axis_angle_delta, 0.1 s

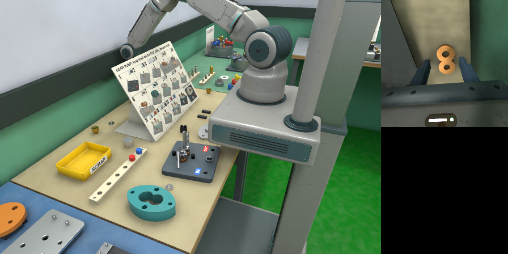R 644 -89 26, 1 0 -100, 100 -8 1, 56. Base. Camera -48 831 550, 35 -78 -52, -91 -40 0

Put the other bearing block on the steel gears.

position: 0.0 0.1 -0.8; rotation: -0.02 -0.09 1.00 0.2
base: 0.0 0.0 0.0
